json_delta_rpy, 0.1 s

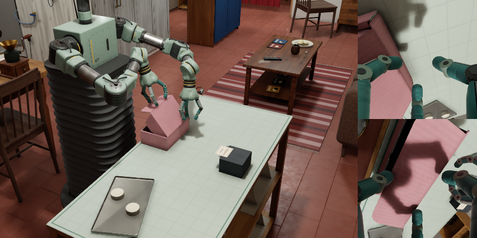R 418 5 201, 34 7 -94, 94 -3 34, 78, tips 0 -47 147, 41 24 146, -40 23 146. L 577 44 126, 11 -24 -96, 97 24 5, 50, tips 0 33 146, 28 -16 146, -28 -17 147. Base. Camera 1350 -1463 1097, -42 76 -50, 88 48 -1

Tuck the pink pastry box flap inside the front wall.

{"left": {"position": {"x": -1.8, "y": -7.8, "z": -9.6}, "rotation": {"roll": 1.5, "pitch": -0.3, "yaw": -2.8}}}
